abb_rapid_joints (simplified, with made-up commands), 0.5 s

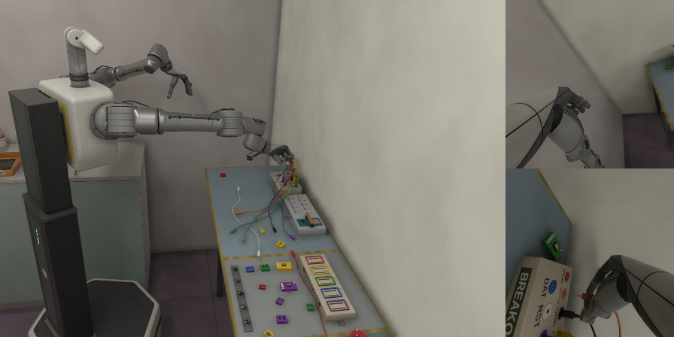R joints 77 39 -92 55 -154 55 -142, 865 -352 85, 24 -76 -61, 97 24 9, 0, tips 18 39 121, 20 60 124, 7 49 68, -11 47 60. L joints 63 60 -39 124 59 -97 66, 637 224 334, 0 0 -100, -100 0 0, 104, tips 9 10 133, 25 -112 135, 7 -113 135, -11 -113 131. Torso joints 747. Base. Camera -528 -1481 901, 64 64 -42, 72 -69 5
T_ROB_R: MoveAbsJ [77.5,38.8,-91.8,54.6,-154.0,55.0,-142.0], v10, fine, tool0;
T_ROB_R: g_MoveTo 0.0;
T_ROB_R: Set_thumb [17.9,39.3,121.4];
T_ROB_R: Set_index [19.9,60.2,123.7];
T_ROB_R: Set_middle [7.1,48.7,67.6];
T_ROB_R: Set_ring [-10.8,47.1,60.3];
T_ROB_L: MoveAbsJ [62.6,59.8,-39.3,123.9,59.0,-97.2,65.9], v10, fine, tool0;
T_ROB_L: g_MoveTo 103.7;
T_ROB_L: Set_thumb [8.8,9.9,133.1];
T_ROB_L: Set_index [24.9,-112.5,134.8];
T_ROB_L: Set_middle [6.5,-112.6,135.3];
T_ROB_L: Set_ring [-11.3,-113.2,131.3];
Set_torso [746.7];
Set_base [0.0,0.0,0.0];

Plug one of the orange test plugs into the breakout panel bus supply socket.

T_ROB_R: MoveAbsJ [78.3,37.0,-97.2,52.7,-152.8,52.7,-137.9], v50, fine, tool0;
T_ROB_R: g_MoveTo 0.2;
T_ROB_R: Set_thumb [17.9,48.3,117.4];
T_ROB_R: Set_index [21.1,51.0,119.5];
T_ROB_R: Set_middle [7.1,48.7,67.7];
Set_base [0.0,-0.1,0.0];
